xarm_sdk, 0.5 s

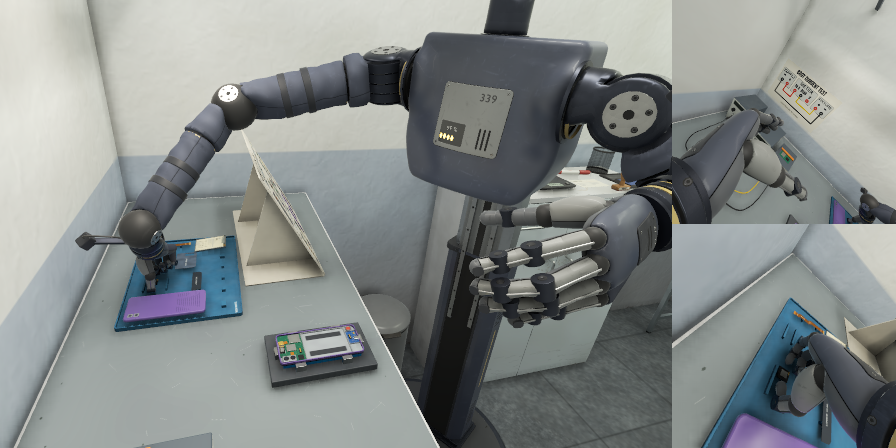R 520 -495 0, 0 0 -100, -52 -86 0, 17, tips 17 24 107, 17 69 107, 6 44 74, -10 40 66, -21 39 60. L 471 201 385, 35 -88 -32, -93 -37 -1, 96, tips 15 12 123, 21 -106 124, 4 -106 125, -13 -107 122, -28 -104 102. Base. Camera 805 311 555, -67 -60 -45, -69 73 5
right.set_servo_cartesian([519.7, -494.9, -0.2, 179.8, 0.0, -31.2])
right.set_gripper_position(148)
right.move_thumb(16.6, 24.5, 106.7)
right.move_index(17.0, 68.9, 107.4)
right.move_middle(6.2, 43.5, 73.8)
right.move_ring(-10.0, 39.9, 66.0)
right.move_little(-21.5, 39.0, 59.7)
left.set_servo_cartesian([471.2, 201.4, 384.9, -178.2, -71.1, -69.9])
left.set_gripper_position(850)
left.move_thumb(15.1, 12.0, 123.1)
left.move_index(21.1, -105.6, 124.2)
left.move_middle(4.0, -106.2, 125.3)
left.move_ring(-12.6, -106.9, 121.5)
left.move_little(-28.1, -104.4, 102.2)
base.move(0.0, 0.0, 0.0)

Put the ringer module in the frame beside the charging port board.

right.set_servo_cartesian([519.8, -494.8, -2.4, 179.9, -0.1, -31.1])
right.set_gripper_position(92)
right.move_thumb(17.6, 28.5, 105.5)
right.move_index(18.0, 64.0, 106.3)
right.move_middle(6.2, 43.5, 70.8)
right.move_ring(-10.0, 39.9, 63.0)
right.move_little(-20.5, 38.9, 56.7)
left.set_servo_cartesian([470.9, 201.4, 385.0, -178.2, -71.1, -70.0])
